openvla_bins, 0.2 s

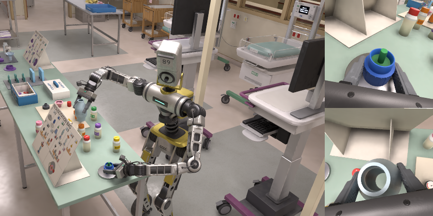R -493 6 1879, -43 90 -9, -82 -34 47, 71. L -296 333 1737, -87 4 50, 45 -37 81, 52. Base. Camera 1159, 10 -88 -46

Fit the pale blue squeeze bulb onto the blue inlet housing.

156 150 109 129 107 118 141 128 128 128 128 128 128 98 128 128 128
